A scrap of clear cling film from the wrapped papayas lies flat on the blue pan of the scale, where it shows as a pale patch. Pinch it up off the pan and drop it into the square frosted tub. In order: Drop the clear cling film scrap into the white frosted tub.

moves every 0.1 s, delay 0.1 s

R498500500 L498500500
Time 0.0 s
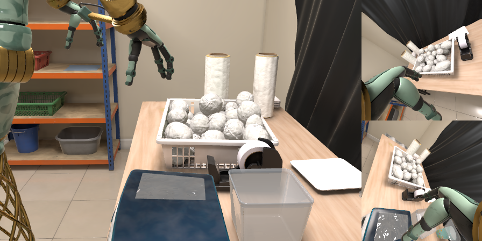C518 R484535422500600500568500573080t513490603i518589604m503590605e424470422 L435525482500600500432500427080t513510603i518411604m503411605e373480498

R498497500 L498498500
R498491500e502491500 L498491500e502492500
R498483500e503482500 L498483500e502483500
R498477500e502479500 L498477500e502479500
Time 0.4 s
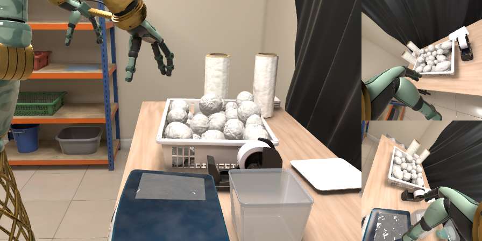C518 R483533422500600500568500573080t513490603i518589604m503590605e424469422 L436522482500600500432500427080t513510603i518411604m503411605e373478498

R498473500e501480501 L498474500e501479499
R498475500e502480501 L498476499e501480499
R499479500e503480500 L498479500e502481500
R499481500e503480500 L499481500e502481500
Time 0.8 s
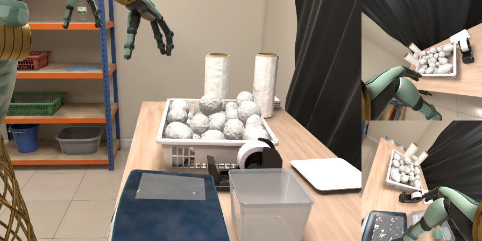C518 R483522422500600500568500573080t513490603i518589604m503590605e423459423 L435511482500600500432500427080t513510603i518411604m503411605e373468498

R498483500e504480500 L499483500e502481500
R498488500e505482499 L498489500e502483501
Le502492501
hold
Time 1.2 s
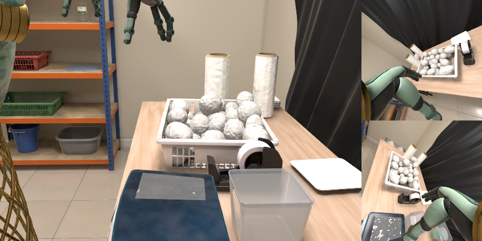C518 R484515422500600500568500573080t513490603i518589604m503590605e424450422 L436505482500600500432500427080t513510603i518411604m503411605e373460498

hold
L498499500
hold
Rt502501500i500501500
Rt523515502i501505498m500505499
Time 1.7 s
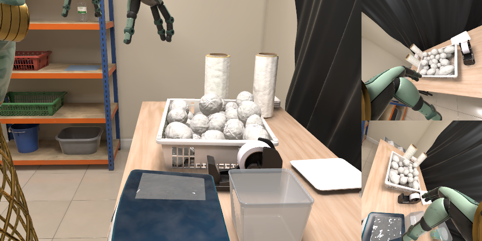C518 R484516422500600500568500573080t513490603i518589604m503590605e424450422 L436505482500600500432500427080t513510603i518411604m503411605e373460498

Rt545540494i502519490m500516497
Rt548564477i504527482m500526491
Rt523576462i504524482m500531483
Rt495563464m500523484
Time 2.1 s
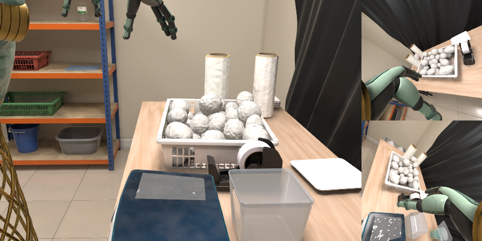C518 R484515422500600500568500573062t563535593i521610592m503610600e424450422 L436505482500600500432500427080t513510603i518411604m503411605e373460498

Rm500512490
Rt488516490i500500499m500505496
Rt493504499i499489507m500496504
Rt499499501i498470511m501476513
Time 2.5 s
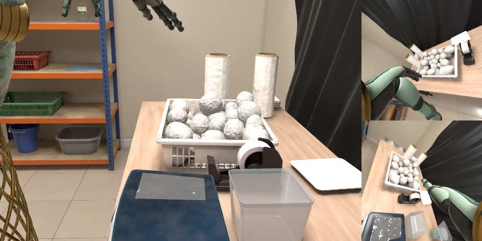C518 R484515422500600500568500573025t553584563i522617585m503628587e424450422 L436505482500600500432500427080t513510603i518411604m503411605e373460498

Rt501497503i497457505m501455511
Rt503496503i498464498m501453502
Rt503497501i499480495
Ri500492496m500487496
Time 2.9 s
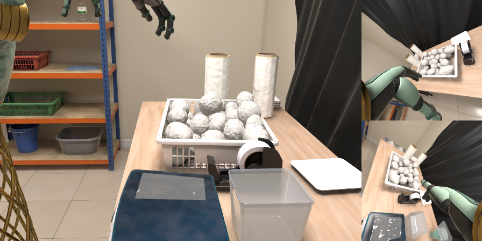C518 R483515422500600500568500573000t553582566i519573592m504580598e424450422 L436505482500600500432500427080t513510603i518411604m503411605e373460498

Rt501499501i500496497m500494497
hold
R498500499
R499504497498501501500
R499513493495503504500e510502500
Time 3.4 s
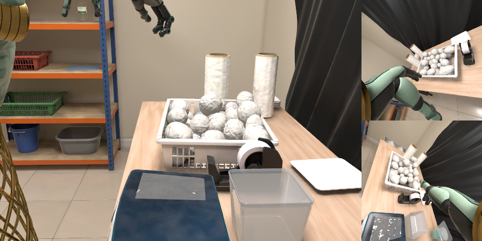C518 R483516422500600500568500573000t554580567i519568588m504571594e424450422 L436505482500600500432500427080t513510603i518411604m503411605e373460498

R499523488491504507500e515503498
R499532482487505509500e521504497
R499539477484506509500e526506496
R499544473481506509500e530509496
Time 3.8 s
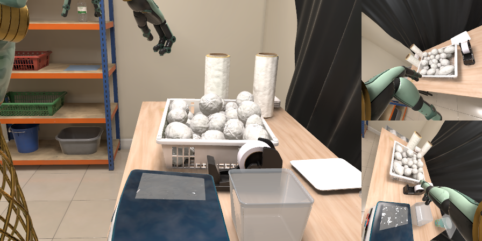C518 R483525416489599487571517568000t554580567i519568588m504571594e430451421 L435505482500600500432500427080t513510603i518411604m503411605e373460498

R499546470479504507500e533513495
R500547470478501504500e535516494
R501547472479499501500e537520492
R504547478483496496500e537525490
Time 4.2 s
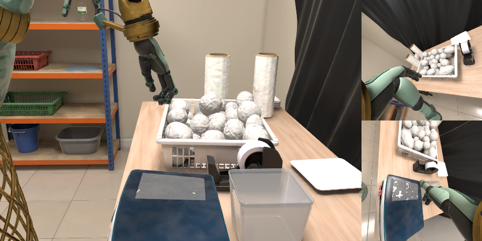C518 R484546402477588459571544555000t554580567i519568588m504571594e444456418 L436505482500600500432500427080t513510603i518411604m503411605e373460498

R507547487489494492500
R509545497495492489500e533532486
R508542508502491486500e529534484
R507538519511493483500e525535481
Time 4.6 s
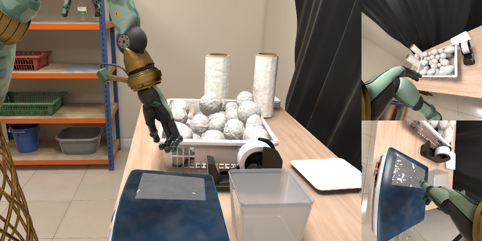C518 R488566395489581442572547552000t554580567i519568588m504571594e459468412 L436505482500600500432500427080t513510603i518411604m503411605e373460498

R505532528518495482500e520536479
R502523533522497482500e515535478
R500514534525499483500e510532477
R498505532527501485500e506530478
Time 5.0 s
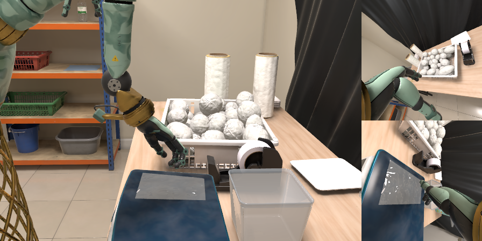C518 R492581407515591462575514564000t554580567i519568588m504571594e468483404 L436505482500600500432500427080t513510603i518411604m503411605e373459498

R498498528527503487500e503526480
R498493523525503488500e501522481
R498490517521503490500e499518484
R498490511516503493500e499512490
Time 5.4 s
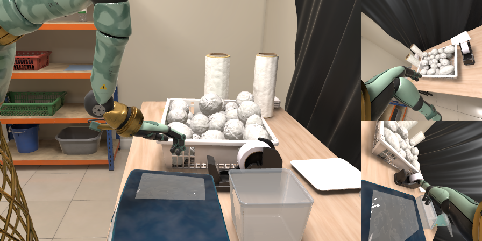C518 R492581421534594498576474559000t554580567i519568588m504571594e469494395 L436505482500600500432500427080t513510603i518411604m503411605e373460498

R498493507511503496500e499508494
R499496504506501498500e499505496
R499498501502500499500e500502500
hold
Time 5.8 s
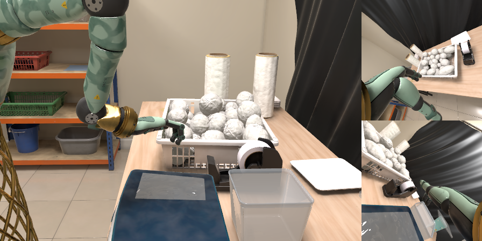C518 R493578425541590512576458550000t554580567i519568588m504571594e469498392 L436505482500600500432500427080t513510603i518411604m503411605e373460498

R498500500
hold
R499503500
R499512500
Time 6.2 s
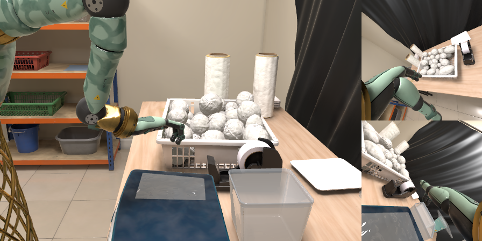C518 R493578425541590513576458550000t554580567i519568588m504571594e469498392 L436505482500600500432500427080t513510603i518411604m503411605e373459498

R500520499
R502524497500500499500
R503526496e501525503 Le503501498
R502527497e507522520
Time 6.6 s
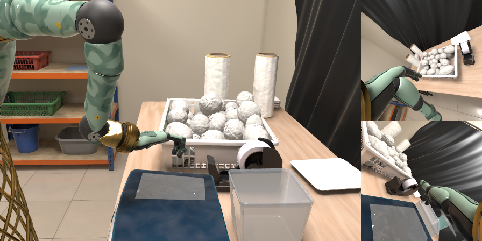C518 R494588424542590512576457549000t554580567i519568588m504571594e467507387 L436505482500600500432500427080t513510603i518411604m503411605e373459498

R500528500
R499524500
R498518500
R498513500
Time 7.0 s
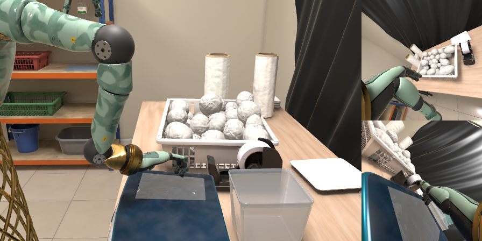C518 R495599424542590513575457550000t554580567i519568588m504571594e470517396 L436505482500600500432500427080t513510603i518411604m503411605e373459498

R498511499
R498507499
hold
Rm500497501
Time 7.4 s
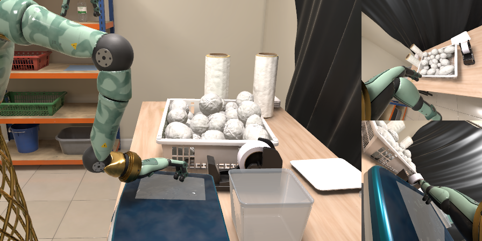C518 R494602424544589513575456549000t554580567i519568588m504573592e470521400 L435505482500600500432500427080t513510603i518411604m503411605e373459498

hold
Ri500499501m500496502
R496505498
R491505495m500496502
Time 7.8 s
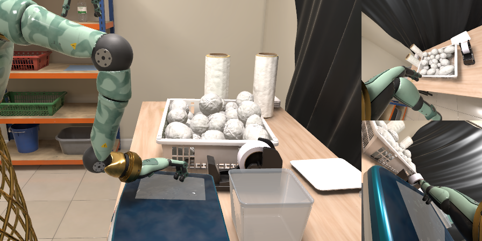C518 R495602424544589514575456549000t554580567i519568588m504573592e470521400 L435505482500600500432500427080t513510603i518411604m503411605e374459498

R487505493m501494502
R485505492i500497500
R483505491i500495500m501488500
R481505490m501485498
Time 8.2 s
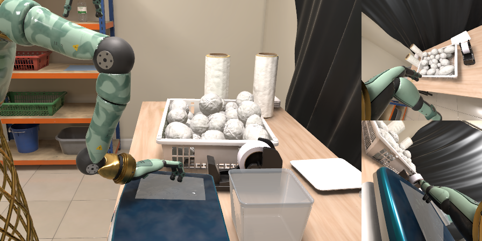C518 R491602422544589514575455549000t554580567i519571589m503580595e469522399 L436505482500600500432500427080t513510603i518411604m503411605e373459498

R481505490i500494500m501483497
R482505491i500493499m501482497
R483505491m501481496
R483505491i501492499m501480495
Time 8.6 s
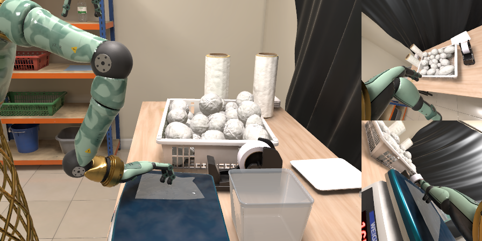C518 R486602420544589514575455549000t554580567i519570588m503578595e469524398 L435505482500600500432500427080t513510603i518411604m503411605e373459498

R482505491m501479495
R482505490m501478494
R481505490i500493499m501478494
R480506490m501478493
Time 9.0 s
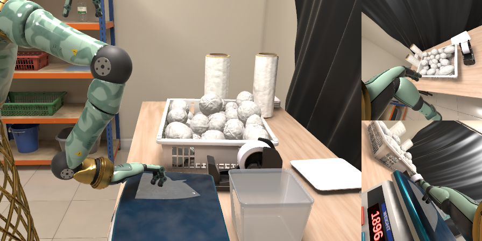C518 R481602417544589514575455549000t554580567i520568588m504576594e468526397 L436505482500600500432500427080t513510603i518411604m503411605e373459498

R480506490m501477492
R480506489i499494499m501477492
R480506489m501477492
R480506489m500477492
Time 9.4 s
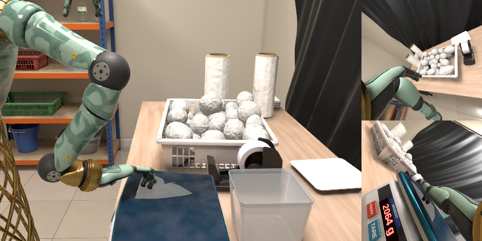C518 R476602415544589514575455549000t554580567i520568588m504575594e467528397 L436505482500600500432500427080t513510603i518411604m503411605e373459498

R480506489m500476491
R479506489i500495500m500475491
R479506489i500495500
R480506489m501474490
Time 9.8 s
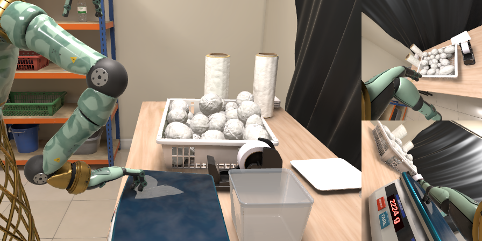C518 R471602412544589514575455549000t554580567i519565587m503575594e465531397 L436505483500600500432500427080t513510603i518411604m503411605e372459498

R480505489i500497501e496506497
R480503489i500498501m501473489e496504494
R480503489m501474489e496504495
R483504492i500501501e495505496
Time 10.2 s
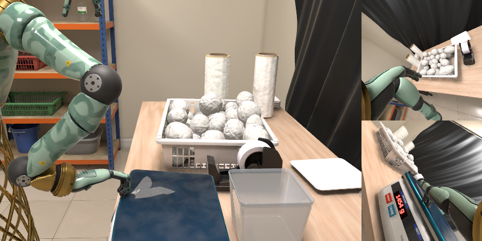C518 R463602408543589513576457549000t554580567i519564588m505555586e463534395 L435505482500600500432500427080t513510603i518411604m503411605e372459498

R489499496i500503500m500511506e498500495
R493494499i500503500m499518508e500496494
R496489501m499519508e501491491
R497485501i500501500e502486487
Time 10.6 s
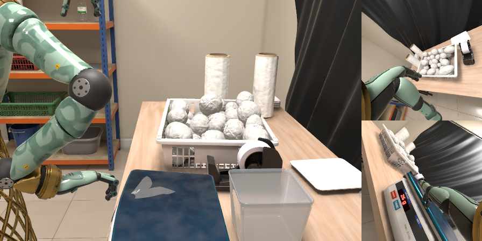C518 R459601406542590513576457550000t554580567i519566588m504562590e461535392 L435505482500600500432500426080t513510603i518411604m503411605e373460498

R500484500500502502500i500501500e503479483
R505483501501506505500m500502501e503471480 L496499497
R509485504501509508500
R512489506501511509500
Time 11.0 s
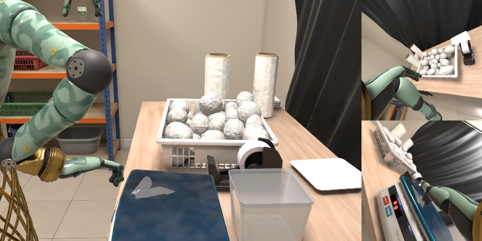C518 R461593407538592510581462545000t554580567i519567588m504570593e462526385 L436505482500600500432500427080t513510603i518411604m503411605e373459498

R515491508501511509500
R515492508501511509500
R512493507501510508500
R509494506501507506500
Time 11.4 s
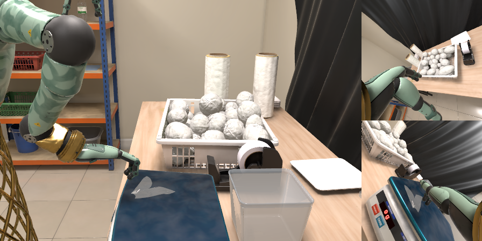C518 R467590410525597506592474529000t554580567i519567588m504570593e459513375 L436505482500600500432500427080t513510603i518411604m503411605e373460498

R505496504501504504500
R501498501
hold
hold
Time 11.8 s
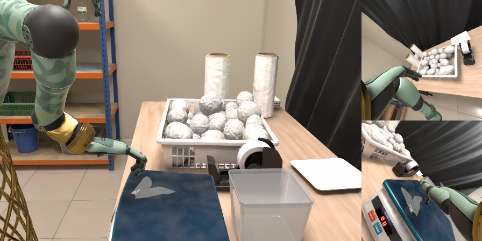C518 R469588411520598505595479524000t554580567i519567588m504570593e455509370 L436505482500600500432500427080t513510603i518411604m503411605e373460498

hold
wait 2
R497500500
hold
hold
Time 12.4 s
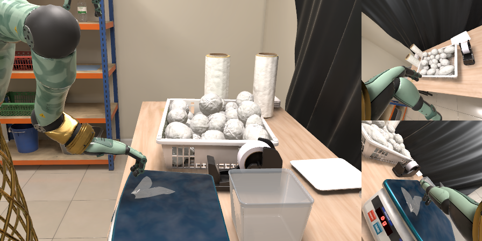C518 R469588411520598505595479524000t554580567i519567588m504570593e455509371 L436505482500600500432500427080t513510603i518411604m503411605e373460498

hold
R502502501500498497500
R505504502499495493500
R509506502498493490500
R512508502498491488500
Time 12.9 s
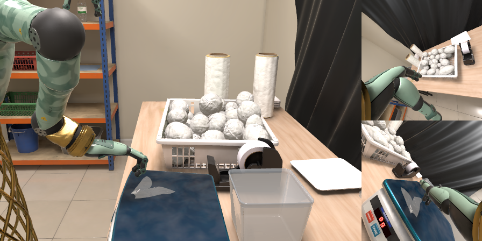C518 R471589411525597506593474528000t554580567i519567588m504570593e457511373 L436505482500600500432500427080t513510603i518411604m503411605e373460498

R514510504499491487500
R514513505499492488500
R512515506499495493500
R509516505500498498500
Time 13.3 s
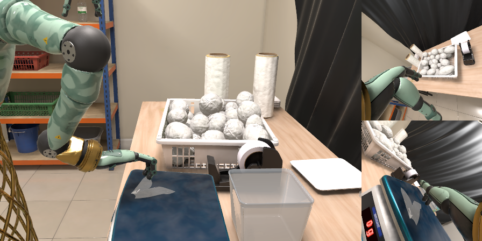C518 R478594413542591508582459540000t554580567i519567588m504570593e464518383 L436505482500600500432500427080t513510603i518411604m503411605e373460498

R505519503
R500521501
R498513500
R497506499
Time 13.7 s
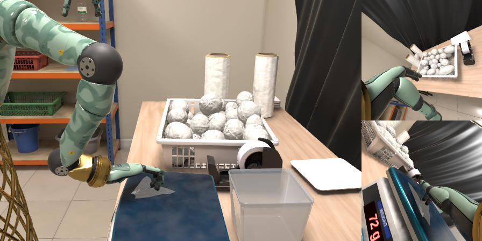C518 R481602414544589509580456541000t554580567i519568588m504571592e466525391 L435505482500600500432500427080t513510603i518411604m503411605e373459498

hold
Ri500497500m501497502
Rm501496502
R494505498m501496503
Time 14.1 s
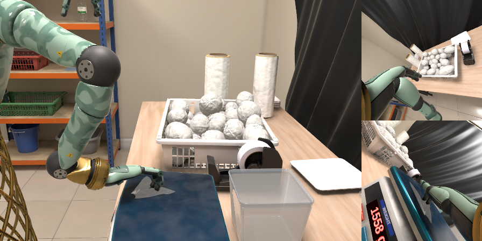C518 R481602414544589509580456541000t554580567i519570588m504573592e466526391 L435505482500600500432500427080t513510603i518411604m503411605e374460498

R489505496i500496500m501495503
R486505495
R484505494m501490501
R482505493i500495500m501487500
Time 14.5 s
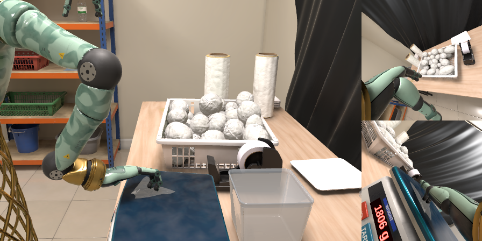C518 R479602414545589510580455541000t554580567i519570588m504579595e465527392 L436505482500600500432500426080t513510603i518411604m503411605e374460498

R481505492i500494500m501484499
R481505492i501493500m501482497
R482505493m501480497
R482505493i500492499m501479495
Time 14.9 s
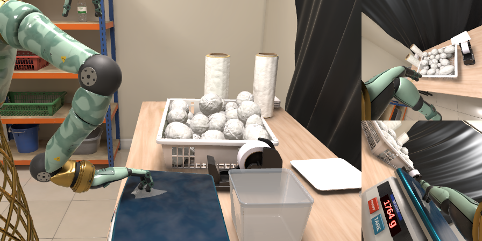C518 R474602412545589510580455541000t554580567i519571589m504580596e464530392 L436505482500600500432500427080t513510603i518411604m503411605e373459498

R481505492i500491498m500478494
R481506492i500489498m500477494
R479505491i500488497m500477493
R478504490i499487497m501476493
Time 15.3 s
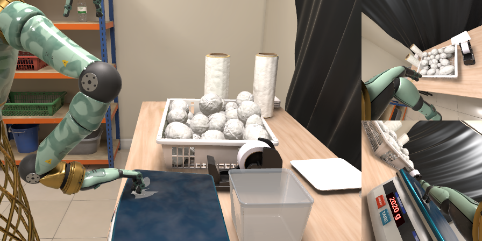C518 R469602410545589510580455541000t554580567i520573589m504578594e463532392 L436505483500600500432500427080t513510603i518411604m503411605e373459498

R479503490i499488497m501476492
R482503492m500476492
R482502492i500504501m500474491e496504497
R482499492i500508502m500473490e496502494
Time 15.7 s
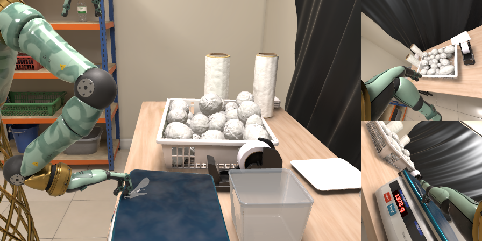C518 R463602408545589510580456541000t554580567i519559586m505577595e461535392 L436505482500600500432500427080t513510603i518411604m503411605e372459498

R483495492m500472489e498498493
R488489494m499481491e501490490
R499483500500501501500m500509505e504480486
R511481506500505505500m500517508e508467483
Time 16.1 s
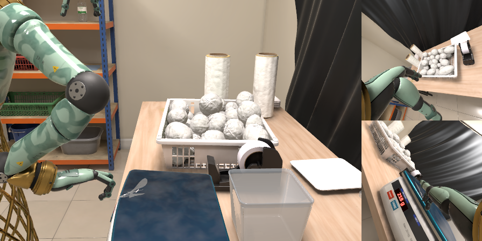C518 R457599404543590509580457541000t554580567i519567588m504551585e459535388 L435505481500600500432500427080t513510603i518411604m503411605e372459498

R519482509501509510500m500517507
R522485509501510512500
R520488508502511512500
R514490505502510510500m500502500
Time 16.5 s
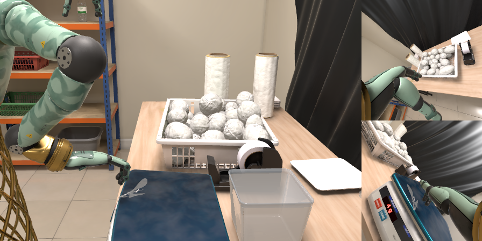C518 R464592408532595505589469532000t554580567i519567588m504569593e461518379 L436505483500600500432500426080t513510603i518411604m503411605e373460498

R509492503502507507500
R504496502502503504500
hold
R500500501
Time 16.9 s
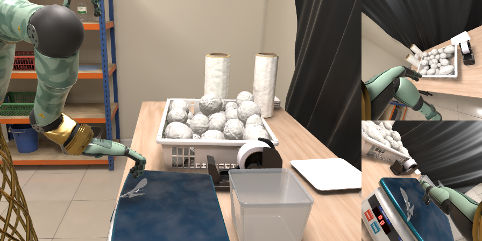C518 R469588409520598505596479521000t554580567i519567588m504571593e456509371 L435505482500600500432500427080t513510603i518411604m503411605e373459498

hold
hold
Rt506492505i499503506m500497499
Rt510470519i498509513m500485494
